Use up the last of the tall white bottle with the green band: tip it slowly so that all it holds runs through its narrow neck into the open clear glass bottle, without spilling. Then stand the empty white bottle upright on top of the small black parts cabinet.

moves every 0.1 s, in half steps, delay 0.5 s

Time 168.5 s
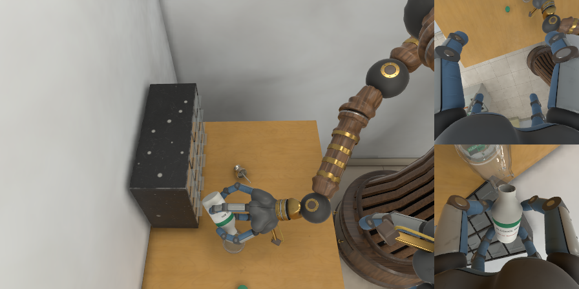C556 R488744353409540514458411483082t500449678i551502678m501551678r449499678e609676423 L566642278487599505459490591195t500610679i610500679m500390679r390500679e590590377

hold
hold
hold
hold
hold
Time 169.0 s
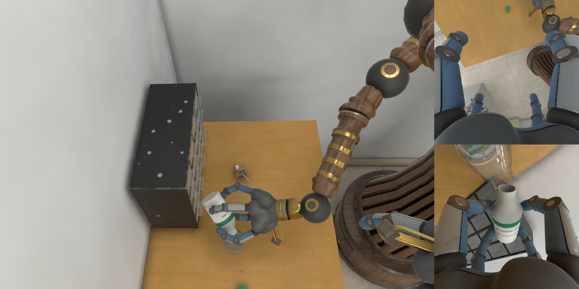C556 R488744353409540514458411483082t500449678i551502678m501551678r449499678e609676423 L566642278487599505459490591195t500610679i610500679m500390679r390500679e590590377

hold
hold
hold
hold
hold
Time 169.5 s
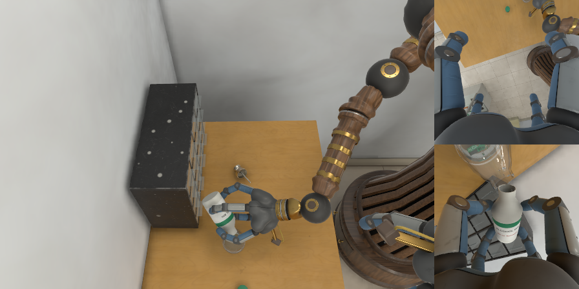C556 R488744353409540514458411483082t500449678i551502678m501551678r449499678e609676423 L566642278487599505459490591195t500610679i610500679m500390679r390500679e590590377

hold
hold
hold
hold
hold
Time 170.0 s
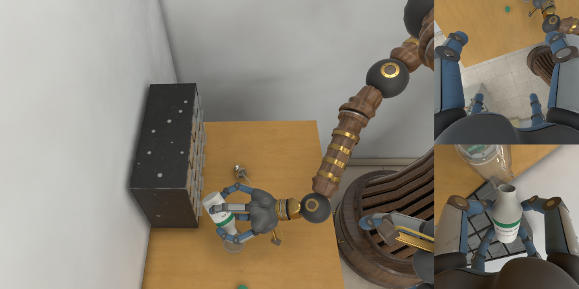C556 R488744353409540514458411483082t500449678i551502678m501551678r449499678e609676423 L566642278487599505459490591195t500610679i610500679m500390679r390500679e590590377

hold
hold
hold
hold
hold
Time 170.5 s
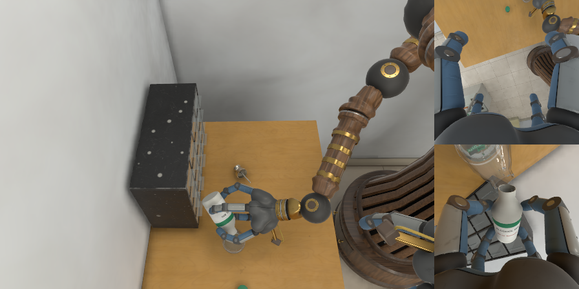C556 R488744353409540514458411483082t500449678i551502678m501551678r449499678e609676423 L566642278487599505459490591195t500610679i610500679m500390679r390500679e590590377

hold
hold
hold
hold
hold
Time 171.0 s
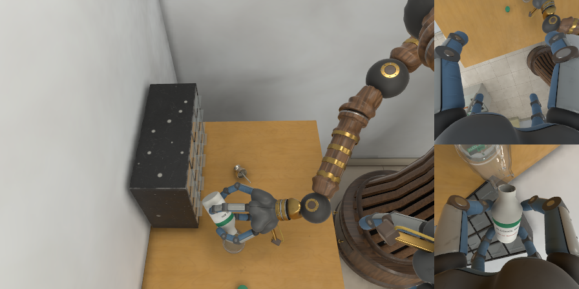C556 R488744353409540514458411483082t500449678i551502678m501551678r449499678e609676423 L566642278487599505459490591195t500610679i610500679m500390679r390500679e590590377

hold
hold
R506494510492504498500
R507494514483508494500
R508492520475512492500
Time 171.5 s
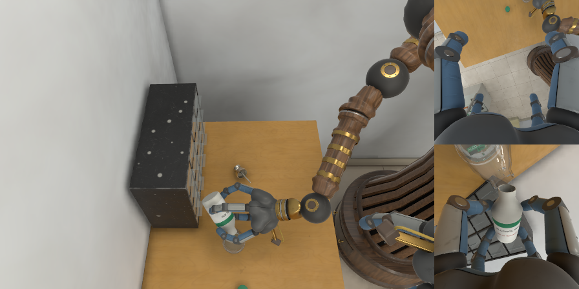C556 R488744353409540514458411483082t500449678i551502678m501551678r449499678e609676423 L566642278487599505459490591195t500610679i610500679m500390679r390500679e590590377

R507492522469514491500
R508488520467514490500
R509486516467514492500e479490530
R509482514466516494500
R509476514466516496500t500508498i490497498m498489498r511502498
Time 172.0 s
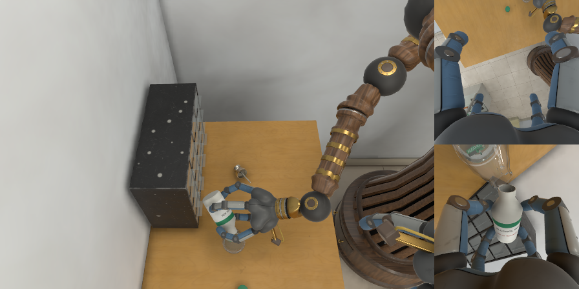C556 R489743354411543514456411490082t500449678i551502678m501551678r449499678e607675426 L566642278487599505459490591195t500610679i610500679m500390679r390500679e590590377

R509468514466514496500
R507454516468514497500
R502432519468512497500e477484546
R497412522466512496500e474476551
R491398522468510497500e476472550
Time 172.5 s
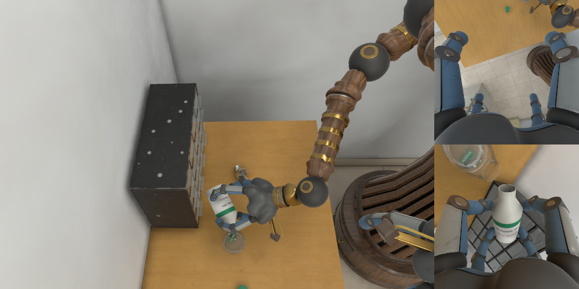C556 R490741358416554511450417524082t500449678i550502678m501551678r449499678e599673438 L566642278487599505459490591195t500610679i610500679m500390679r390500679e590590377

R489394522472508498500e479468544
R489392522476506498500e483468539
R489392522476504496500e484470533
R489392522478504497500e486466532
R487392522480504499500e488464526
